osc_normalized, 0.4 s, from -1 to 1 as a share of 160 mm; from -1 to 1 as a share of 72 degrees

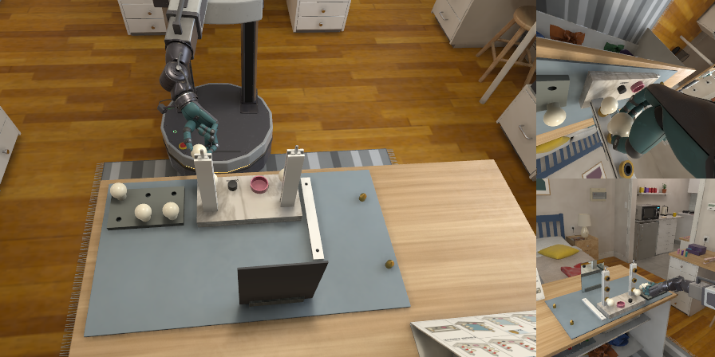R 766 23 151, 100 -1 -7, -4 78 -62, 36, tips 15 19 122, 23 70 123, 6 70 123, -8 29 64, -17 31 57. Base. Camera 1414 148 973, -56 6 -83, 4 100 5

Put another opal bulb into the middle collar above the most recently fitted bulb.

[0.016, 0.139, 0.056, -0.137, -0.131, 0.014, 0.53, 0.000, 0.000, 0.000, 0.000, 0.000, 0.000, 0.000, 0.000, 0.000, 0.000, 0.000, 0.000, 0.000, 0.000, 0.000, 0.000, 0.000, 0.000]
